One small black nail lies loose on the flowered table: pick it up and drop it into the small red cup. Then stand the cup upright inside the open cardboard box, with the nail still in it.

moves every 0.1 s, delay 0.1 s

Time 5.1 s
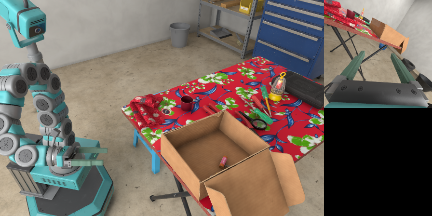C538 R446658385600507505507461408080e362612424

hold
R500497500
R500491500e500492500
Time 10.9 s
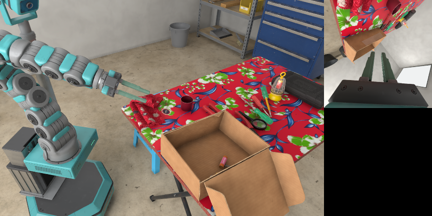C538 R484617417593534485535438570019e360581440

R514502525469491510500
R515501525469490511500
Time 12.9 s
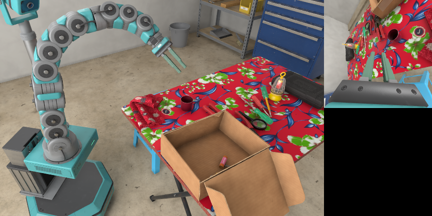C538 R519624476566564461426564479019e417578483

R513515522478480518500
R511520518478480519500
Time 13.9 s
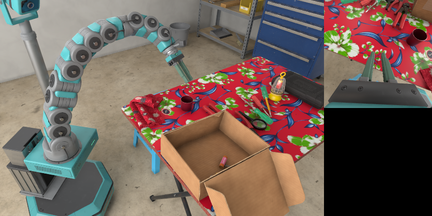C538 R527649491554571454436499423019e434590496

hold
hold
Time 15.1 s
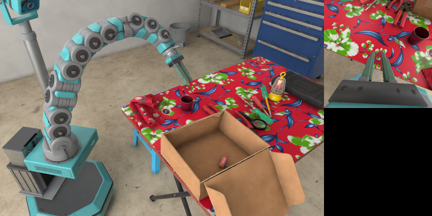C538 R527650491554571455436500423019e434590496

R497504500500503500500
R497503499
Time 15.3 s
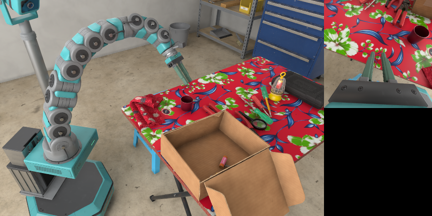C538 R526651491553571454435500424019e434591497

R498503500500502500500
R498503500
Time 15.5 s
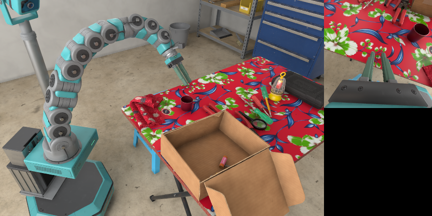C538 R526652491553571453434500425019e435591498

R498504500500501500500
R498503499
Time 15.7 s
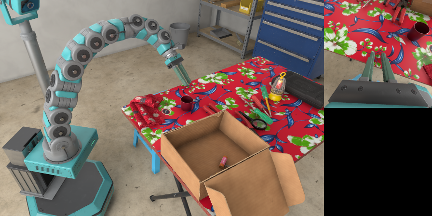C538 R526653491552571452433500426019e435592498

R499502499
R499502500
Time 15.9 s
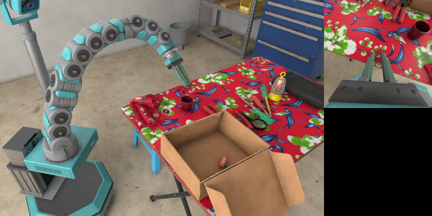C538 R526654491552571452432500426019e435592499

R499502500
R499502500
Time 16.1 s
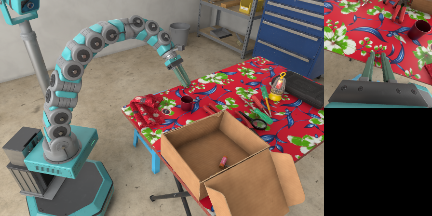C538 R526655491552571452432500426019e435592499

R499502499
R499502499
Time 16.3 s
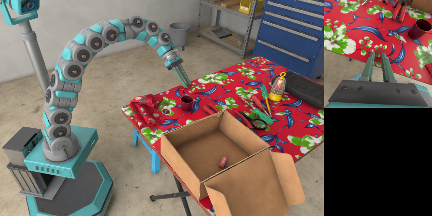C538 R526655491552571452432500426019e435592499

R499503499
R499504499
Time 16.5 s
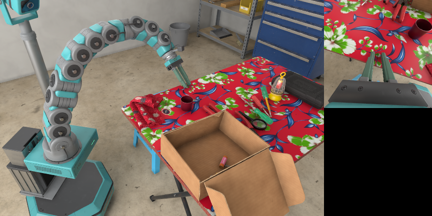C538 R526655491552570452432500426020e435592499

R499499499500500500500
hold
hold
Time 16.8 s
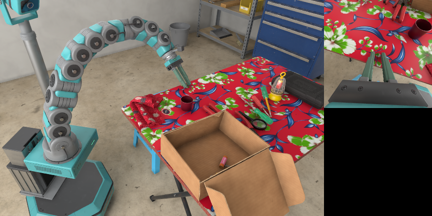C538 R526655491552570452432500426019e435592499

hold
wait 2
R499499500501500500496
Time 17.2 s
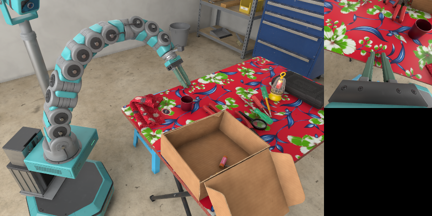C538 R526655491552570452432500426019e435592499

hold
hold
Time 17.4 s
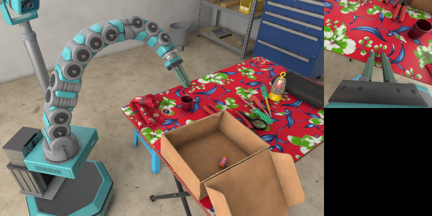C538 R526655491552571452432500426019e435592499

hold
R500499499500500500496
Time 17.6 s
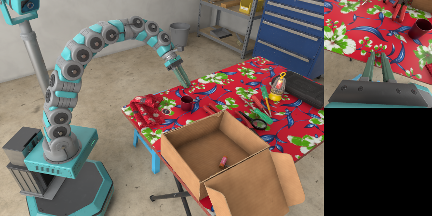C538 R525655491552571452432500426016e435592499

hold
R499499499500500500497
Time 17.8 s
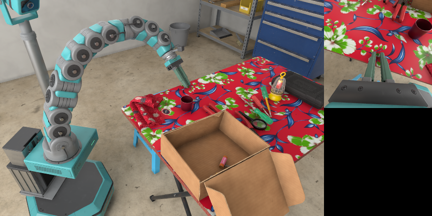C538 R526655491552571452432500426012e435592499

hold
R499499500500500500497
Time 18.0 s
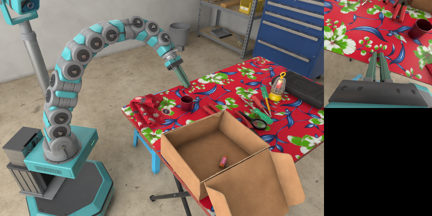C538 R526655491552571452432500427007e435592499

hold
R499499500500500500497
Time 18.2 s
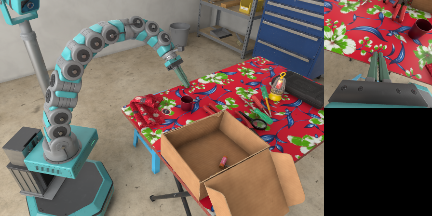C538 R526655491552571452432500427001e435592499

R499497499
R499493499
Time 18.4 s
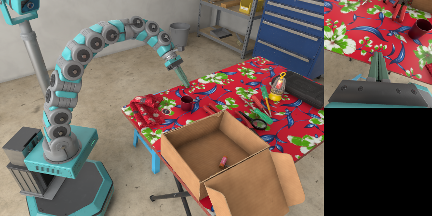C538 R526655491552571452432500427000e435592499

R499489499
R499487499
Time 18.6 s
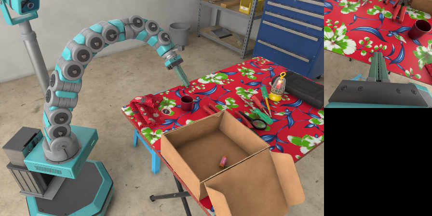C538 R526654491552571452432500426000e435592499

R499486499
R499487500
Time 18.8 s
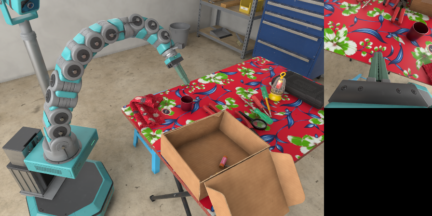C538 R525651491552571452432500427000e435591498

R500492500
hold
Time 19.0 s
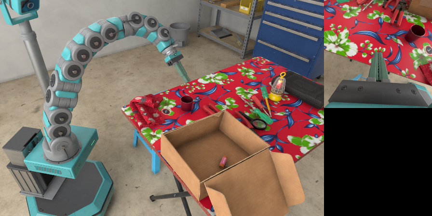C538 R525648491552571452432500427000e435590498

hold
R499499499
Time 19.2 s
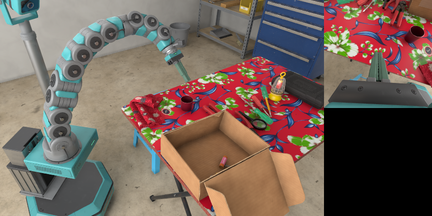C538 R526648491552571452432500427000e435590498

R499498499
R499494498500499500500
R499488496500498500500
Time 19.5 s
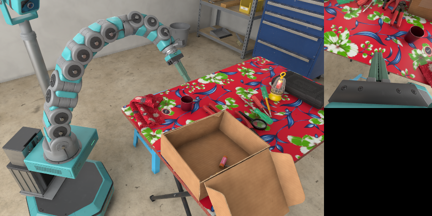C538 R526648491552571452432500427000e435590498

R498479490501495501500
R497473483502491502500
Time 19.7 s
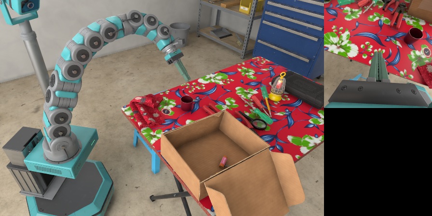C538 R526646490552571453433500426000e434589497

R495473472502488502500
R494478462501486502500
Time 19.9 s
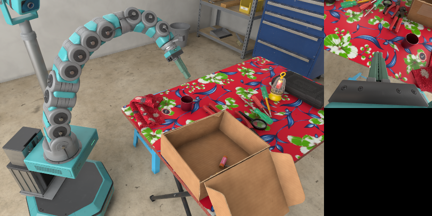C538 R525640487554572457438500421000e432585491

R494488454501485502500
R494496452501484501500
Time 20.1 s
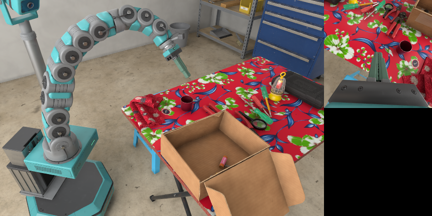C538 R524635476558574466449499414000e426579474

R493504454501485501500
R493507458501486501500
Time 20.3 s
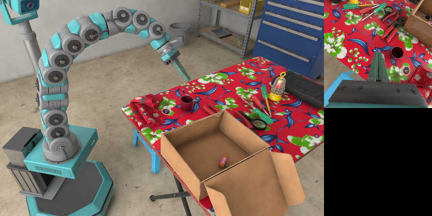C538 R523635466561575473460500408000e422578460

R494508465501488501500
R495510472500491501500
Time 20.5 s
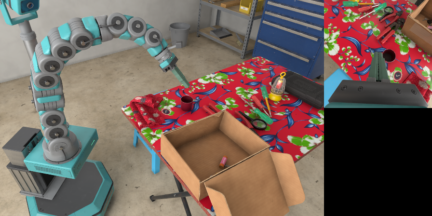C538 R521637457563575480470500405000e419579449

R497510481500495500500
R498509488
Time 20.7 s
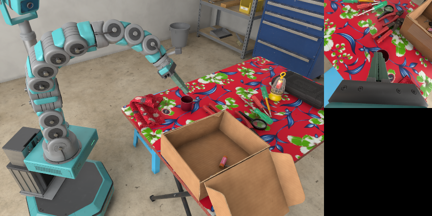C538 R521639453563576484475500403000e418579446

R498506493
R498502497500500500500
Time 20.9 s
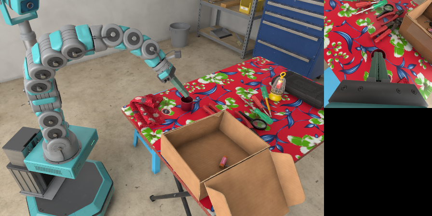C538 R521642450564575485476500403000e418580442

hold
hold
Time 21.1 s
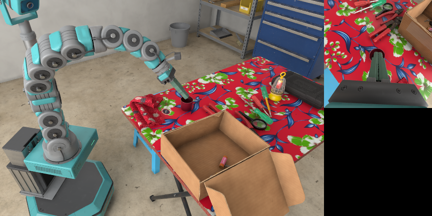C538 R520642450564575485476500403000e418580442

R499499500500500500540
R499499499500500500540
R499499499500500500540
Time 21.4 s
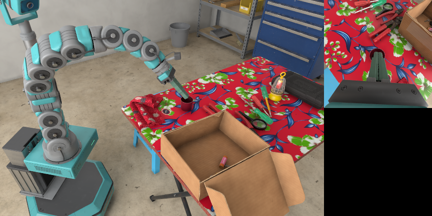C538 R520642450564575485476500403000e418580442

R499499500500500500540
R499499500500500500540
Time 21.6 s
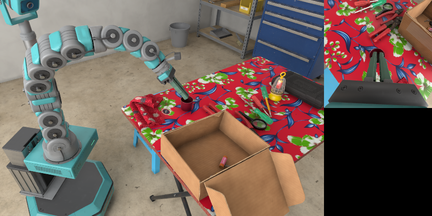C538 R520642450564575485476500403011e418580442

R499500499500500500540
R499500499500500500539
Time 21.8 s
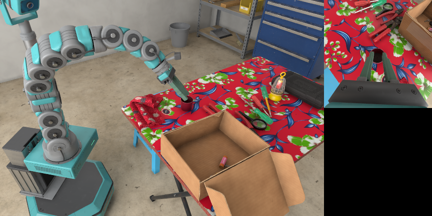C538 R520642450564575484476500403029e418580442

hold
hold
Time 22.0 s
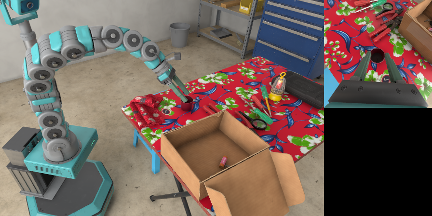C538 R520642450564575484476500403052e418580442

hold
hold
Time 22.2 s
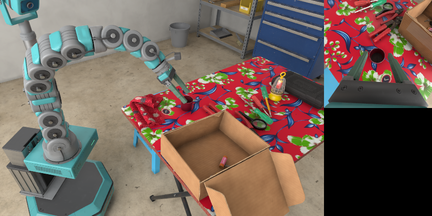C538 R520642450564575484476500403064e418580442

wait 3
R500502499
R501505499
